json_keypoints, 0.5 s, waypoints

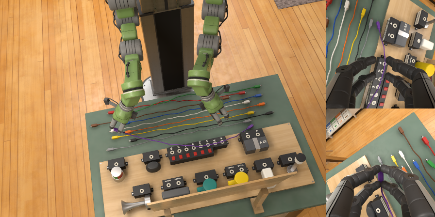R 506 -327 168, 7 -42 -91, -85 45 -27, 0, tips 18 -7 146, 18 6 147, -18 8 147, -18 -7 147. L 559 102 167, 22 32 -92, 92 24 31, 16, tips 18 16 146, 18 -16 147, -18 -16 146, -18 16 147. Base. Camera 1219 -164 1496, -49 3 -87, 19 98 -8
{"right": {"points": [497.7, -277.4, 276.4, 514.2, -331.9, 170.3, 497.1, -323.0, 164.9], "thumb": [18.4, -6.5, 145.6], "index": [18.4, 6.4, 146.6], "middle": [-18.4, 7.9, 146.8], "ring": [-18.4, -7.0, 146.9]}, "left": {"points": [532.3, 63.1, 277.8, 575.7, 106.4, 173.0, 542.4, 97.6, 161.8], "thumb": [18.4, 16.3, 146.2], "index": [18.4, -15.9, 146.8], "middle": [-18.4, -16.4, 146.4], "ring": [-18.4, 16.3, 146.6]}, "base": [0.0, 0.0, 0.000]}

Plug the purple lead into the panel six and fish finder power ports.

{"right": {"points": [448.9, -294.0, 215.3, 466.5, -375.2, 128.2, 446.8, -373.8, 125.2], "thumb": [18.4, -4.2, 144.5], "index": [18.4, 2.9, 144.9], "middle": [-18.4, 2.2, 144.2], "ring": [-18.4, -1.4, 143.8]}, "left": {"points": [487.5, 49.9, 224.6, 539.1, 107.5, 131.1, 505.3, 116.3, 124.6], "thumb": [18.4, 15.4, 146.2], "index": [18.4, -15.7, 146.8], "middle": [-18.4, -15.1, 146.4], "ring": [-18.4, 15.7, 146.6]}, "base": [-0.2, 0.0, 0.000]}
